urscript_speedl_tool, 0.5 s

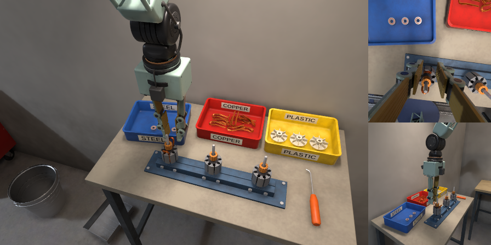R -70 568 551, 1 100 1, 94 -1 -33, 33. Base. Camera 701, -4 69 72, 100 6 0

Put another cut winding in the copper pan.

speedl(in_tool([-0.001, 0.000, 0.031, 0.00, -0.01, 0.00]), a=5)
rq_move(207)
set_base([0.000, 0.000, 0.000])
